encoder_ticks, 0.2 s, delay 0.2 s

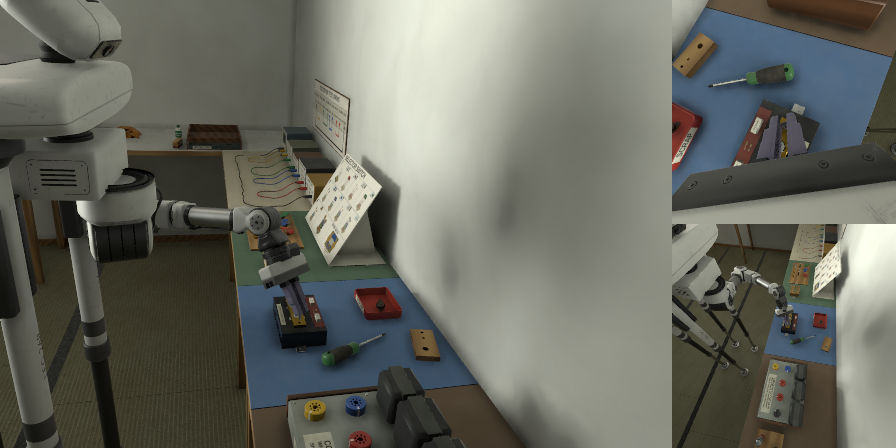R joints -106 76 94 135 90 64 23, 593 106 89, 38 -44 -81, -76 -65 -1, 10. Torso joints 665. Base. Camera 491 -907 709, 16 92 -37, 99 -14 7
838,2908,3120,3586,3075,2776,2310,10,665,0,0,2048

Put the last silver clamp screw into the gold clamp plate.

839,2905,3127,3585,3083,2772,2310,0,665,0,0,2048
